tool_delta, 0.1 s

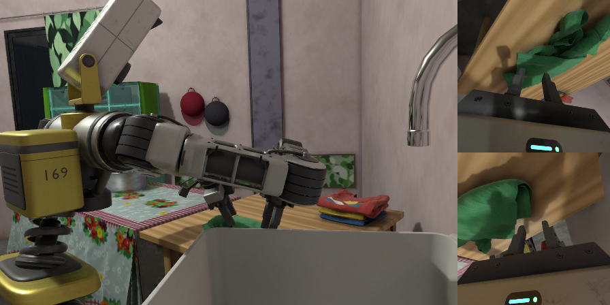R 91 321 950, -29 95 -6, 33 4 -94, 34. L -7 307 1019, 36 89 29, 10 -35 93, 36. Base. Camera 400, -1 12 99, 100 5 0

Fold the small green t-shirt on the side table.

R501497509502498512500 L500488505499500498500 B500500500
